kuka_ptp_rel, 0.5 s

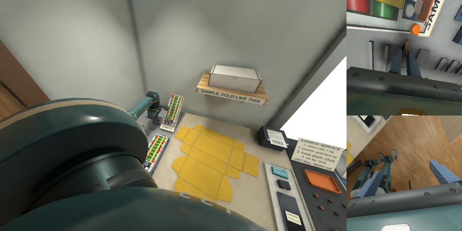R joints 30 107 -6 123 -64 102 -150, 284 -395 400, 0 0 -100, 0 -100 0, 110. L joints 18 46 3 60 -138 89 -88, 405 584 25, 0 0 -100, -90 -43 0, 13. Torso joints 477. Base. Head 47 41. Camera 87 61 611, 51 55 -66, 73 -68 0

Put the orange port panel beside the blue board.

L: PTP_REL {A1 0.08, A2 -0.01, A3 -0.09, A4 -0.14, A5 0.03, A6 -0.07, A7 -0.01}
L: GRIP(0.0)
